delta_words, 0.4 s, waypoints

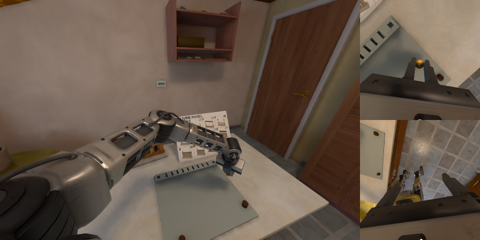R 347 176 -13, 0 100 0, 78 0 -63, 110. L 242 486 433, 22 94 28, 80 -1 -61, 21. Base. Head 39 25. Camera 587, 0 42 91, 100 0 0

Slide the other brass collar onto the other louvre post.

R right 0 L left 118 up 60 away 75 ccw 11 tipleft 1 close 5 B500500500
